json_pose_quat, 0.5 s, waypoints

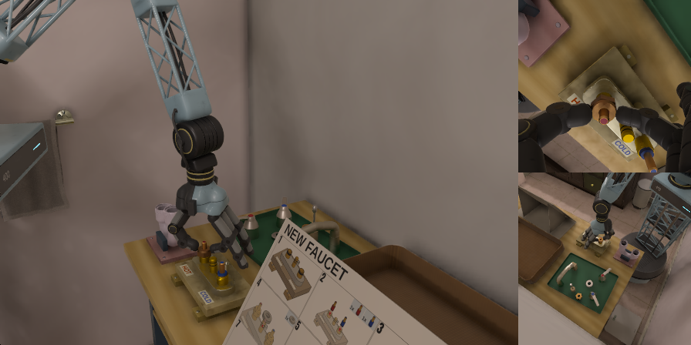R 583 -66 883, 0 1 -100, 93 -36 -1, 27, tips 0 -27 158, 30 99 175, 0 23 161, -30 102 173. Camera 598 -1047 1453, 11 93 -36, 99 -12 -1
{"arm": {"position": [0.583, -0.066, 0.883], "rotation": [0.005, -0.825, -0.565, -0.003], "gripper": 0.027, "thumb": [0.000, -0.027, 0.158], "index": [0.030, 0.099, 0.175], "middle": [0.000, 0.023, 0.161], "ring": [-0.030, 0.102, 0.173]}}

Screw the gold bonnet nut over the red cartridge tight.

{"arm": {"position": [0.582, -0.066, 0.883], "rotation": [0.002, -0.887, -0.461, 0.000], "gripper": 0.012, "thumb": [0.000, -0.021, 0.155], "index": [0.030, 0.097, 0.176], "middle": [0.000, 0.011, 0.154], "ring": [-0.030, 0.100, 0.175]}}
